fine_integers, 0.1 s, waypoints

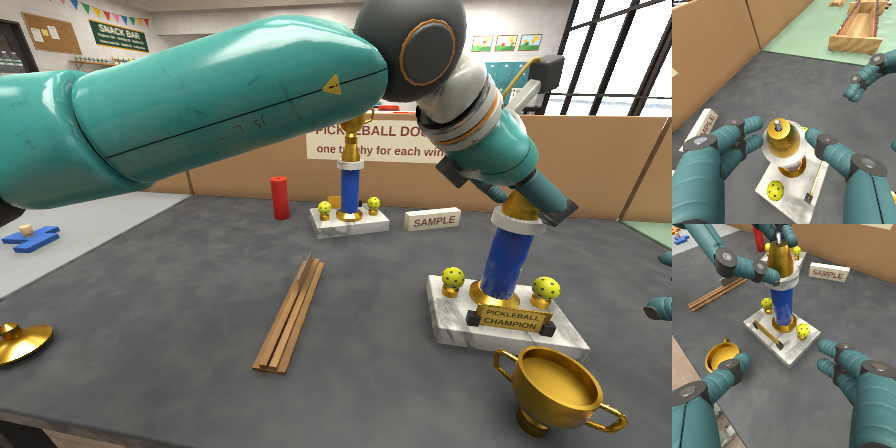R 428 -251 899, 54 53 -65, 70 -72 0, 73, tips 0 -46 145, 12 45 147, -12 44 146. L 522 -155 937, 44 -67 -60, -89 -43 -18, 45, tips 0 32 145, 12 -30 146, -12 -31 147. Base. Head 9 26. Camera 198 14 1050, 89 14 -44, 16 -99 0
42826,-25123,89896,-24101,-9793,-11049,7323,0,-4582,14528,1152,4454,14679,-1151,4447,14630,52164,-15457,93663,20955,-14492,11774,4526,0,3175,14526,1152,-3047,14628,-1151,-3075,14668,0,0,0,1559,4549

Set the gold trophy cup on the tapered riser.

42029,-23485,89510,-25017,-10349,-9465,7304,0,-4574,14514,1152,4492,14680,-1151,4484,14631,50678,-12610,95864,20956,-14488,11781,3663,0,2773,14526,1151,-2645,14628,-1152,-2625,14668,-47,-10,3,1682,4417
